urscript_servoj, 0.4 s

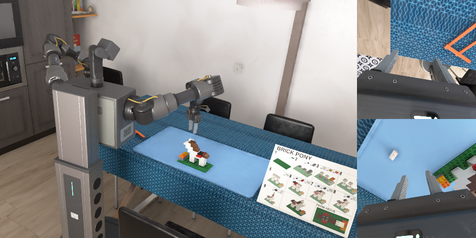R joints 115 45 -126 105 -69 13 6, 508 -362 139, -1 0 -100, -62 -78 0, 44. L joints -48 136 40 121 -60 16 149, 449 350 188, 0 0 -100, -17 -99 0, 85. Torso joints 671. Base. Camera -1214 -964 1025, 84 34 -41, 40 -91 7
servoj([2.0004, 0.7792, -2.1917, 1.8340, -1.1996, 0.2182, 0.0978]) # right
rq_move(154) # right
servoj([-0.8299, 2.3814, 0.6994, 2.1156, -1.0492, 0.2845, 2.6039]) # left
rq_move(58) # left
set_torso([0.671])
set_base([0.000, 0.000, 0.0000])

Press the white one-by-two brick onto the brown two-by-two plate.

servoj([1.7844, 0.5996, -2.1856, 1.4927, -1.0877, 0.2123, -0.5195]) # right
servoj([-0.8275, 2.3802, 0.6996, 2.1171, -1.0501, 0.2862, 2.6041]) # left
set_base([0.000, 0.000, 0.0004])
